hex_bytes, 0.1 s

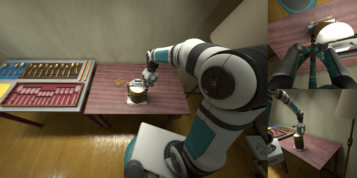R 110 608 442, -1 100 0, -35 0 94, 17, tips 0 -17 146, 16 -8 146, 11 13 146, -8 14 146, -16 -2 146. Base. Camera 847, 0 84 54, 100 0 0

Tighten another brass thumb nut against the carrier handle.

8008008008057F6886FC580080D7FA7F380B7F37F57FA7F38087F47F380D8017F3800800800
